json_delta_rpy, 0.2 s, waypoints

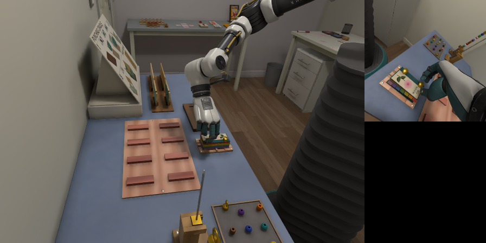R 311 -432 825, 0 0 -100, 60 80 0, 16, tips 11 31 124, 24 61 125, 6 64 125, -10 40 59, -22 39 53. Base. Camera 892 -176 1310, -70 -44 -57, -56 82 5

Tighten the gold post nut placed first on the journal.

{"arm": {"position": {"x": -1.0, "y": 1.5, "z": -0.3}, "rotation": {"roll": 0.1, "pitch": -0.1, "yaw": 19.5}, "grip": 0.19, "thumb": {"thumb_x": 3.0, "thumb_y": -1.1, "thumb_z": 0.5}, "index": {"index_x": -0.2, "index_y": 1.1, "index_z": 0.0}, "middle": {"middle_x": 0.0, "middle_y": -0.1, "middle_z": -0.2}, "ring": {"ring_x": -0.1, "ring_y": 0.1, "ring_z": 3.3}, "little": {"little_x": 0.0, "little_y": 0.2, "little_z": 3.9}}, "base": {"forward": 1.0, "left": -0.2, "turn_left": 0.0}}
